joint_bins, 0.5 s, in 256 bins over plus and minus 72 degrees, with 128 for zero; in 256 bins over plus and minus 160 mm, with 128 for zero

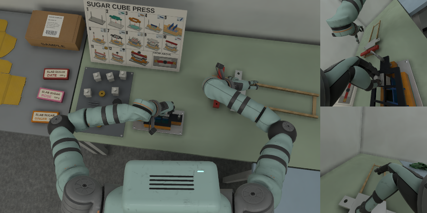R joints 59 44 -64 92 125 161 -87, 556 -306 119, 56 -30 -77, -27 -95 17, 81, tips 12 -17 100, 17 93 103, 3 96 102. L joints 55 41 -63 117 65 -72 45, 409 10 94, 4 1 -100, -53 85 -1, 7, tips 12 -28 104, 20 -47 105, 5 -48 105. Torso joints 263. Base. Camera 83 21 1234, 29 1 -96, 4 -100 0

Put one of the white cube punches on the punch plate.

128 128 128 128 128 128 128 255 128 128 128 128 128 128 128 128 128 128 128 128 128 128 128 128 76 128 137 129 128 119 129 128 119 129 128 128 128 128
